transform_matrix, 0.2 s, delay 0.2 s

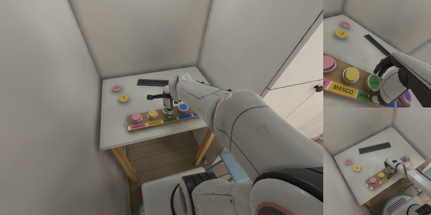R 485 -24 62, -1 1 -100, 98 -18 -1, 62, tips 22 25 177, 34 108 178, 9 108 178, -14 59 85, -32 58 77. Camera 17 136 622, 65 -17 -74, -25 -97 0
matrix: 0.182 0.983 -0.007 0.485 0.983 -0.182 0.006 -0.024 0.005 -0.008 -1.000 0.062; gripper: 0.062; thumb: 0.022 0.025 0.177; index: 0.034 0.108 0.178; middle: 0.009 0.108 0.178; ring: -0.014 0.059 0.085; little: -0.032 0.058 0.077

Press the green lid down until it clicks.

matrix: 0.181 0.983 -0.007 0.485 0.983 -0.181 0.005 -0.023 0.004 -0.008 -1.000 0.078; gripper: 0.029; thumb: 0.022 0.042 0.177; index: 0.034 0.093 0.178; middle: 0.009 0.092 0.178; ring: -0.014 0.057 0.094; little: -0.030 0.055 0.085
